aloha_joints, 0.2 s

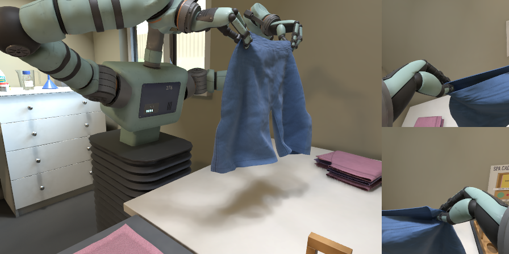R joints 119 86 -74 117 -123 51 -85, 570 -125 422, 34 74 -58, 94 -27 21, 0, tips 12 32 105, 19 42 105, 2 40 105. L joints 92 58 -23 112 93 -112 114, 568 124 427, 38 -46 -80, -92 -19 -33, 0, tips 15 -36 104, 18 -42 106, 4 -35 104. Torso joints 150. Base. Camera 863 -608 366, -66 71 -23, 73 68 1
[1.614, 1.004, -0.405, 1.958, 1.630, -1.957, 1.996, 0.00, 0.015, -0.036, 0.104, 0.018, -0.042, 0.106, 0.004, -0.035, 0.104, 2.083, 1.500, -1.286, 2.048, -2.141, 0.892, -1.489, 0.00, 0.012, 0.032, 0.105, 0.019, 0.042, 0.105, 0.002, 0.040, 0.105, 0.150, 0.000, 0.000, 0.000]

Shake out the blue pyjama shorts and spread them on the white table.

[1.611, 1.008, -0.400, 1.958, 1.633, -1.956, 1.992, 0.00, 0.017, -0.063, 0.089, 0.015, -0.021, 0.094, 0.005, -0.028, 0.099, 2.082, 1.507, -1.286, 2.048, -2.133, 0.888, -1.495, 0.00, 0.017, 0.064, 0.089, 0.015, 0.021, 0.094, 0.005, 0.030, 0.099, 0.150, 0.000, 0.000, 0.000]
